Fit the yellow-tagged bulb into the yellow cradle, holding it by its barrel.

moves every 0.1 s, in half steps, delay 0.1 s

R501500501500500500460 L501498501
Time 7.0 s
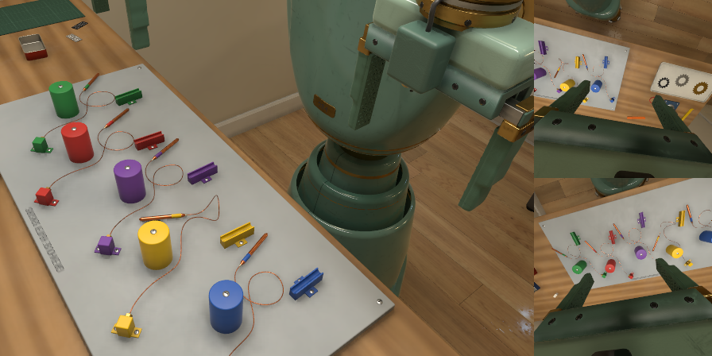C543 R457572395499600500559500420110e445523466 L534565324501600500559499419110e604501338

R501504496500502500460
R504514487500506500460
R506532470500514500460 L500500500
R510552452500520500463
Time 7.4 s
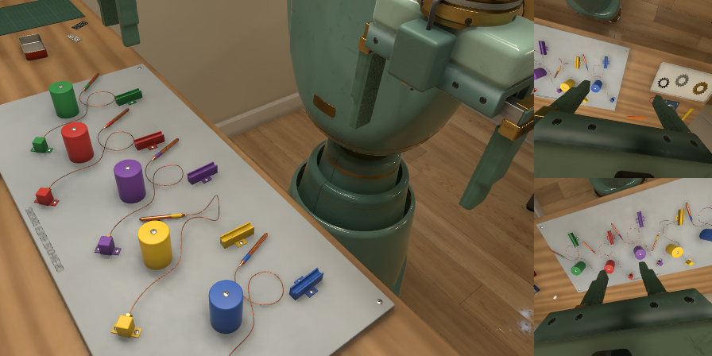C543 R458576391500600500555500416029e445525463 L534565324501600500559499419110e604501338

R513566436500526500500
R514576429500530500500
R516584424499532501500
R514584426499532501500
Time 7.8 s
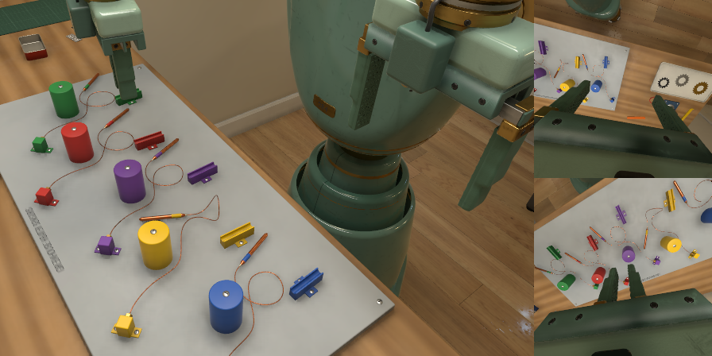C543 R460592376500600501536501407018e449535448 L534565324501600500559499419110e604501338

R512588437499528501500
R511590450497524500500
R509588464497518500500
R503586479497512500500
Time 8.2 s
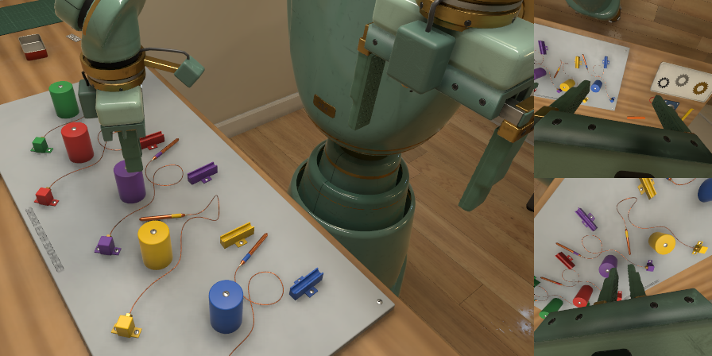C543 R463611365500600501518501402018e456548436 L534565324501600500559499419110e604501338

R502570489499508501500
R501548496
R500524500
R501510501
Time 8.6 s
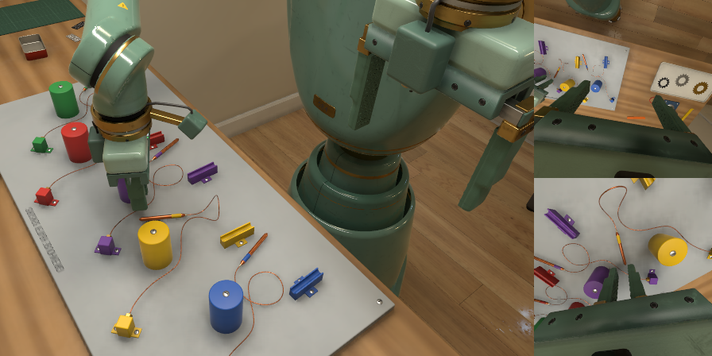C543 R463623363500600501515501401018e457555434 L534565324501600500559499419110e604501338

hold
hold
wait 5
R500508497500500500496
R500520494500498500500
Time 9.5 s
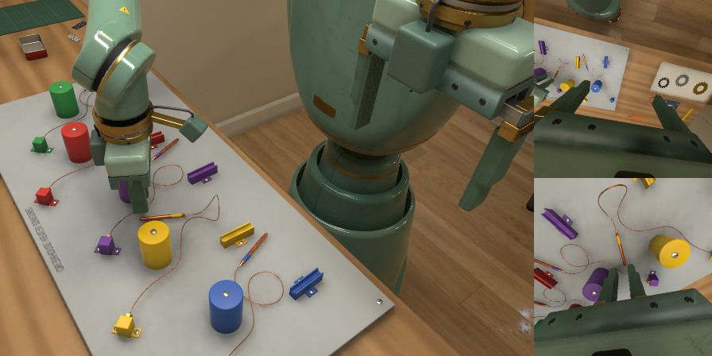C543 R463624363500600500515500401014e458556434 L534565324501600500559499419110e604501338

R500532494
R501536496499498499500
R501528499
R501516501
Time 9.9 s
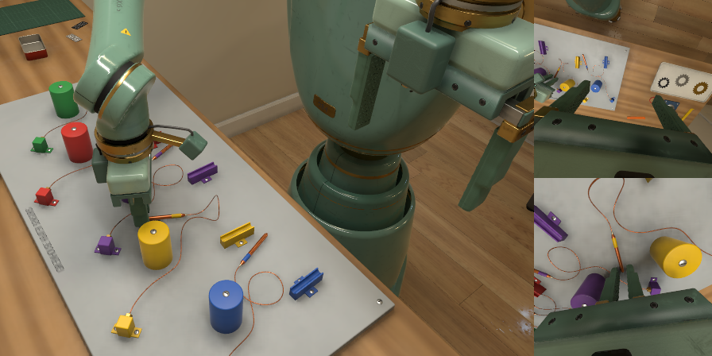C543 R463630362500600500517500401014e459560433 L534565324501600500559499419110e604501338

R501508501
hold
hold
R501502501500500500486
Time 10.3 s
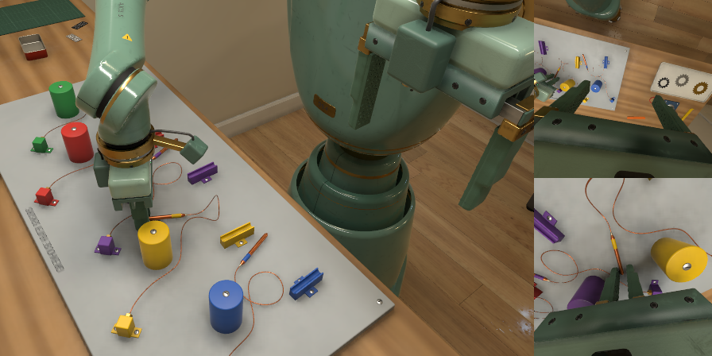C543 R463631362500600500517500401014e459560433 L534565324501600500559499419110e604501338

R501500501
hold
R500498500500500500503
hold
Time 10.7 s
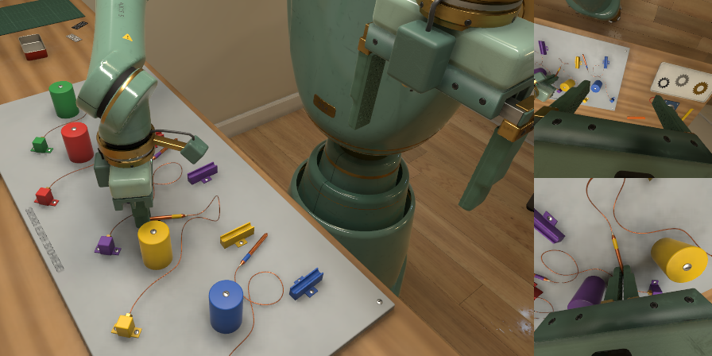C543 R463631362500600500517500401006e459560433 L534565324501600500559499419110e604501338

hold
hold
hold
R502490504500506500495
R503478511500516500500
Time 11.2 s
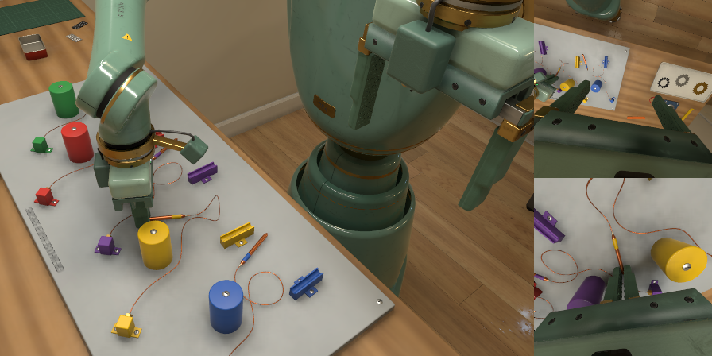C543 R463630362500600500515500401005e459560433 L534565324501600500559500419110e604501338

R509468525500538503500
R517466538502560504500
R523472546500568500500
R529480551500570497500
